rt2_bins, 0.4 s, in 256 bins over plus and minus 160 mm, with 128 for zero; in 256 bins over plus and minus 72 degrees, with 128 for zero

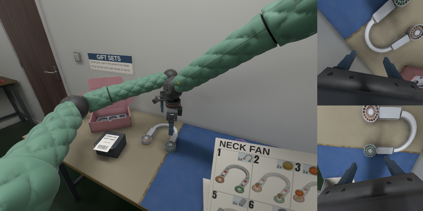R 671 189 149, 0 0 -100, 97 26 0, 80. L 858 265 138, 0 1 -100, -64 77 1, 80. Base. Camera 149 40 551, 82 34 -46, 38 -92 0

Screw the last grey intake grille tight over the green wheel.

1 128 128 128 128 128 128 69 128 128 128 128 128 128 69 128 128 128
